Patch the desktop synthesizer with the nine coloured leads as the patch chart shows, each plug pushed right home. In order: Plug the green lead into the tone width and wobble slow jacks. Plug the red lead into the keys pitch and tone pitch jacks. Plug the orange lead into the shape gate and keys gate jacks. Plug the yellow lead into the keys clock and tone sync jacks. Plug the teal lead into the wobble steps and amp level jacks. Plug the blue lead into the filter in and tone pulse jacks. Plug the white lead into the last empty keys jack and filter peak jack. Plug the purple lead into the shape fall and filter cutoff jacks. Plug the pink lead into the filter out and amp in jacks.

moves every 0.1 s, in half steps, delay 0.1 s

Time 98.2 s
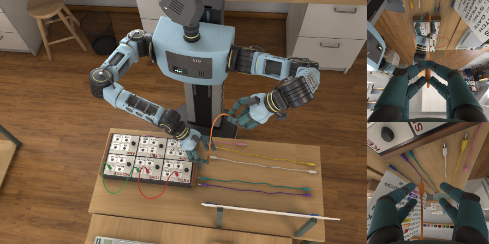C561 R501811384559575470546500589046t519469631i519531631m481531632r481469631e403761440 L525730379434574509487500401000t518504631i519494632m481491631r481509631e585740426

hold
hold
hold
hold
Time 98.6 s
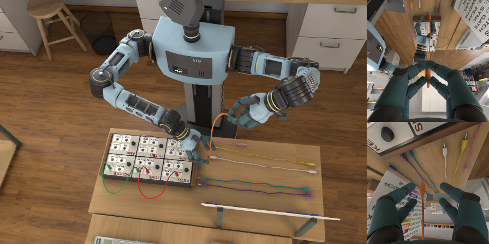C561 R501811384559575470546500589046t519469631i519531631m481531632r481469631e403761440 L525730379434574509487500401000t518504631i519494632m481491631r481509631e585740426

hold
hold
hold
hold
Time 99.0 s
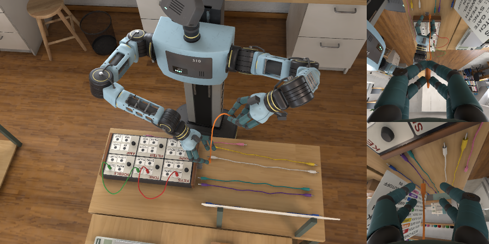C561 R501811384559575470546500589046t519469631i519531631m481531632r481469631e403761440 L525730379434574509487500401000t518504631i519494632m481491631r481509631e585740426

hold
hold
hold
hold
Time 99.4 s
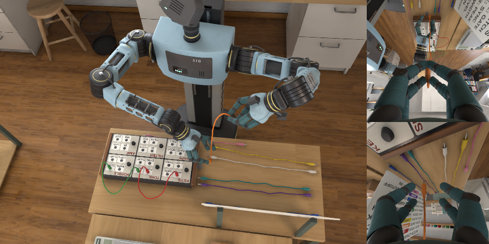C561 R501811384559575470546500589046t519469631i519531631m481531632r481469631e403761440 L525730379434574509487500401000t518504631i519494632m481491631r481509631e585740426

hold
hold
hold
hold
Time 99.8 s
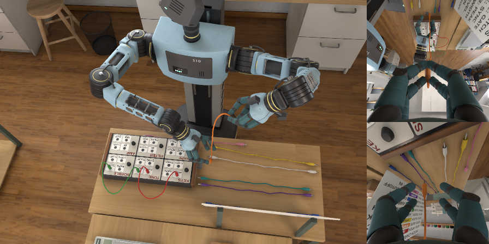C561 R501811384559575470546500589046t519469631i519531631m481531632r481469631e403761440 L525730379434574509487500401000t518504631i519494632m481491631r481509631e585740426

hold
hold
hold
hold
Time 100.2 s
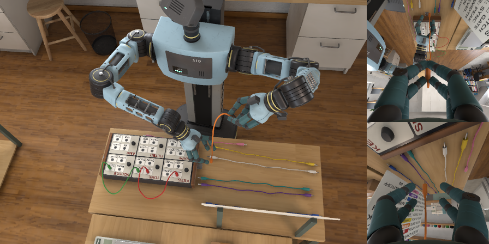C561 R501811384559575470546500589046t519469631i519531631m481531632r481469631e403761440 L525730379434574509487500401000t518504631i519494632m481491631r481509631e585740426

hold
R514494491499500499500t500510500i500489500m500489499r500511500
R529488480t500503500i500496499m500495499r500505499
R538486473t500506499i500490498m500489498r500510498
R537486474t500505500i500495500m500495500r500505500
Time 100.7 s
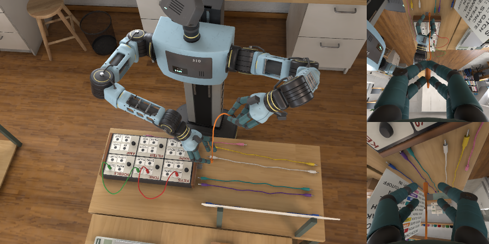C561 R504810382560574469546500589035t519474631i519525631m481525631r481475631e407762438 L525730379434574509487500401000t518504631i519494632m481491631r481509631e585740426

R525488482t500504500
Rt500504501m500498501
Rt500502499i500496499m500496499r500504499
Rt500500501i500499500m500499500r500501500
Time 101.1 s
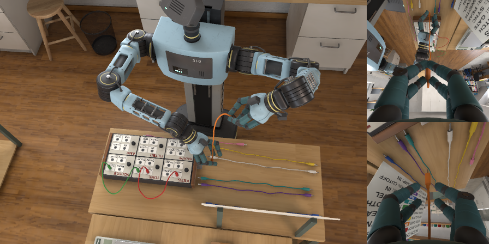C561 R508809378560574470546500589026t519479631i519521631m481521631r481479631e411762437 L525730379434574509487500401000t518504631i519494632m481491631r481509631e585740426

Rt500501500
hold
hold
Ri500501500
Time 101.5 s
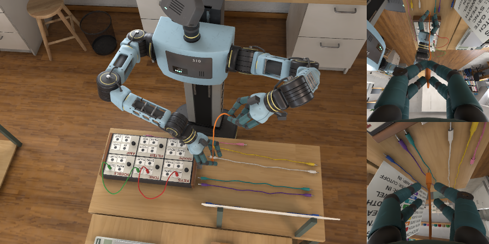C561 R508809378560574469546500589023t519480631i519519631m481520631r481480631e411762437 L525730379434574509487500401000t518504631i519494632m481491631r481509631e585740426

hold
hold
R497498503
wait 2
R504500504t500505500i500495500m500495500r500505500
R512502505e514494497
R513502504t500505500r500505500
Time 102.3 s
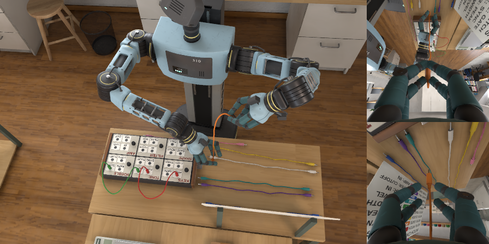C561 R508809378560574469546500589019t519483631i519518631m481518631r481482631e411762436 L525730379434574509487500401000t518504631i519494632m481491631r481509631e585740426

Rt500505500i500495500m500495500r500505500
Rt500505500i500496500m500495500r500505500
Rt500505500i500495500m500495500r500505500
Rt500505500i500495500m500495500r500505500
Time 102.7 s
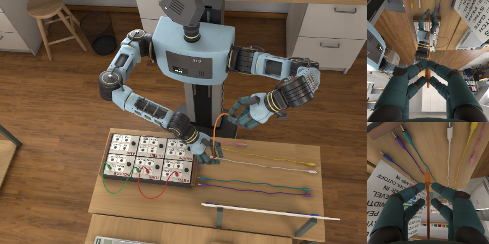C561 R510809379560574469546500589008t519489631i519513631m481512631r481488631e412761436 L525730379434574509487500401000t518504631i519494632m481491631r481509631e585740426

Rt500505500i500495500m500495500r500505500
Rt500500499i500501500m500495500r500505500
Rt500499499i500500499m500495500r500504500
Rt500505498i500493497m500496498r500504498
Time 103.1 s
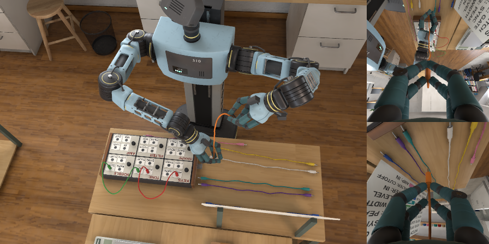C561 R510809379560574469546500589004t519491632i519512632m481508631r481493631e412761436 L525730379434574509487500401000t518504631i519494632m481491631r481509631e585740426

Rt500509497i500487495m500492495r500509495
Rt500511496i500485494m500488493r500512493
hold
R486496506 L502500504
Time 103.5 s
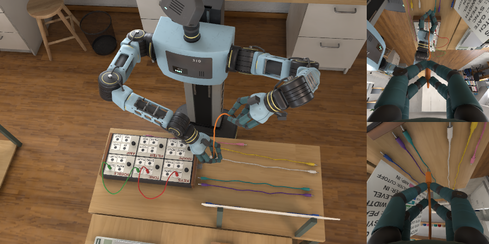C561 R510809379560574469546500589002t519493631i519511631m481506630r481494630e412761436 L525730379434574509487500401000t518504631i519494632m481491631r481509631e585740426

R465494512m500489495 L506502505
R437484519 L510512509
R415468522499498501500 L513526512
R402448527500496500500e417488544 L512544514
